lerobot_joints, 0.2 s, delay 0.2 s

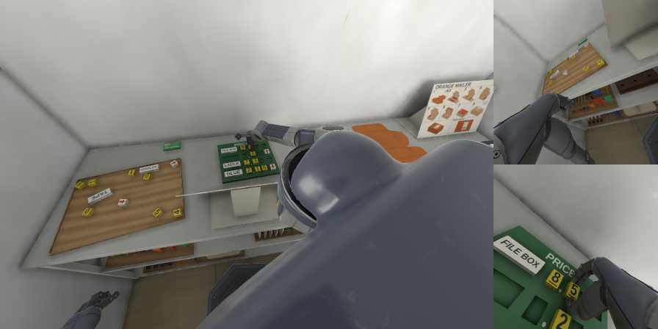R joints 74 67 -107 59 49 -33 45, 518 -554 28, 0 0 -100, 83 -55 0, 25, tips 15 28 124, 23 68 125, 6 67 125, -10 43 56, -22 42 51. L joints 23 -27 4 142 27 -88 -40, 280 210 153, 0 0 -100, -94 33 0, 96, tips 15 12 123, 21 -106 124, 4 -106 125, -13 -107 122, -28 -104 102. Torso joints 632. Base. Head -47 52. Camera 83 -56 706, 42 -45 -79, -73 -69 0
{"right_j1.pos": 73.6, "right_j2.pos": 67.1, "right_j3.pos": -106.9, "right_j4.pos": 59.2, "right_j5.pos": 49.3, "right_j6.pos": -33.3, "right_j7.pos": 45.0, "right_grip.pos": 26, "right_thumb_x.pos": 15.2, "right_thumb_y.pos": 27.6, "right_thumb_z.pos": 123.9, "right_index_x.pos": 23.4, "right_index_y.pos": 67.8, "right_index_z.pos": 125.1, "right_middle_x.pos": 6.1, "right_middle_y.pos": 67.4, "right_middle_z.pos": 124.8, "right_ring_x.pos": -10.5, "right_ring_y.pos": 43.1, "right_ring_z.pos": 55.6, "right_little_x.pos": -22.0, "right_little_y.pos": 41.7, "right_little_z.pos": 51.1, "left_j1.pos": 22.8, "left_j2.pos": -26.8, "left_j3.pos": 4.4, "left_j4.pos": 142.2, "left_j5.pos": 27.4, "left_j6.pos": -87.6, "left_j7.pos": -39.7, "left_grip.pos": 100, "left_thumb_x.pos": 15.0, "left_thumb_y.pos": 12.0, "left_thumb_z.pos": 123.1, "left_index_x.pos": 21.1, "left_index_y.pos": -105.7, "left_index_z.pos": 124.2, "left_middle_x.pos": 4.0, "left_middle_y.pos": -106.2, "left_middle_z.pos": 125.3, "left_ring_x.pos": -12.6, "left_ring_y.pos": -106.9, "left_ring_z.pos": 121.5, "left_little_x.pos": -28.2, "left_little_y.pos": -104.4, "left_little_z.pos": 102.2, "t1.pos": 631.8, "forward.pos": 0.0, "left.pos": 0.0, "turn_left.pos": 0.0, "pan.pos": -46.7, "tilt.pos": 52.0}

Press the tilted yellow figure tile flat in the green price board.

{"right_j1.pos": 73.7, "right_j2.pos": 67.2, "right_j3.pos": -106.9, "right_j4.pos": 59.2, "right_j5.pos": 49.4, "right_j6.pos": -33.3, "right_j7.pos": 44.9, "right_grip.pos": 29, "right_thumb_x.pos": 15.1, "right_thumb_y.pos": 25.6, "right_thumb_z.pos": 124.0, "right_index_x.pos": 23.6, "right_index_y.pos": 70.6, "right_index_z.pos": 125.2, "right_middle_x.pos": 6.2, "right_middle_y.pos": 69.7, "right_middle_z.pos": 125.0, "right_ring_x.pos": -10.3, "right_ring_y.pos": 42.8, "right_ring_z.pos": 55.6, "right_little_x.pos": -21.4, "right_little_y.pos": 41.0, "right_little_z.pos": 51.3, "left_j1.pos": 22.8, "left_j2.pos": -26.8, "left_j3.pos": 4.4, "left_j4.pos": 142.2, "left_j5.pos": 27.4, "left_j6.pos": -87.6, "left_j7.pos": -39.7, "left_grip.pos": 100, "left_thumb_x.pos": 15.0, "left_thumb_y.pos": 12.0, "left_thumb_z.pos": 123.1, "left_index_x.pos": 21.1, "left_index_y.pos": -105.7, "left_index_z.pos": 124.2, "left_middle_x.pos": 4.0, "left_middle_y.pos": -106.2, "left_middle_z.pos": 125.3, "left_ring_x.pos": -12.6, "left_ring_y.pos": -106.9, "left_ring_z.pos": 121.5, "left_little_x.pos": -28.2, "left_little_y.pos": -104.4, "left_little_z.pos": 102.2, "t1.pos": 631.8, "forward.pos": 0.1, "left.pos": 0.1, "turn_left.pos": 0.0, "pan.pos": -46.6, "tilt.pos": 52.0}
